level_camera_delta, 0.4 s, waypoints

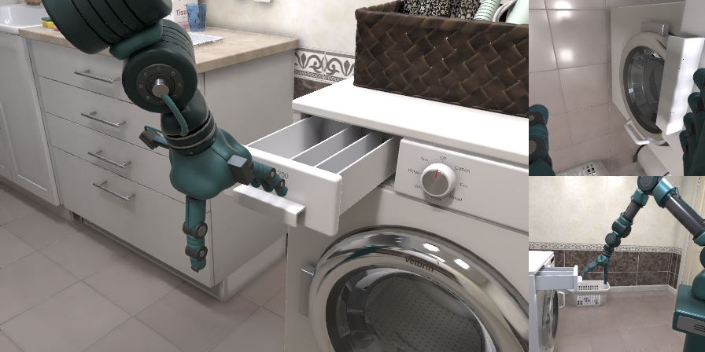R -44 336 566, 25 91 33, 55 -41 73, 126, tips 0 -76 145, 35 74 147, 12 74 147, -12 74 147, -35 74 147. Camera 1110, 0 43 90, 100 -1 0

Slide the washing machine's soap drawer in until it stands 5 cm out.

R503501506500501499500
